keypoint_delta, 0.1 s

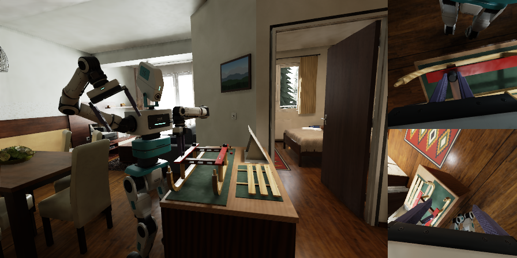R -303 58 758, 40 91 10, -89 42 -19, 128. L -91 295 1081, 1 100 0, 32 0 95, 30. Base. Camera 504, -1 14 99, 100 5 0

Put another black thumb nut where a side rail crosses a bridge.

L500502500497500491503500509 B500500500
